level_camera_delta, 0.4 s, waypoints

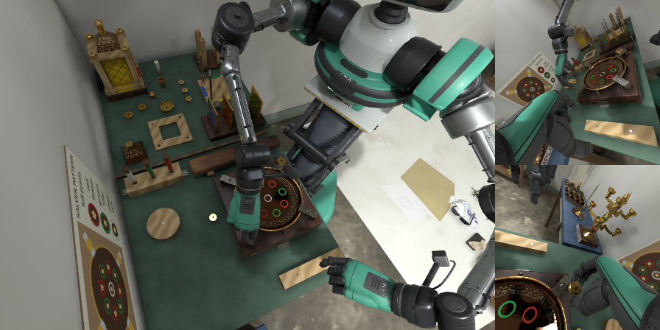R 54 673 198, 1 100 1, -9 1 -100, 21, tips 15 27 124, 24 63 125, 5 64 125, -10 42 56, -22 42 51. L 263 627 73, -16 98 9, 84 18 -51, 48, tips 15 -4 125, 15 -89 125, 6 -44 74, -9 -40 66, -21 -39 59. Base. Camera 805, 7 86 50, 100 -8 0

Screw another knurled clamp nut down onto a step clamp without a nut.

R503504488499502501485t503523493i498487496m500488495r500499501l501499501 L500500501500500500499t500500500i500500500m500500500r500500500l500500501 B500500500
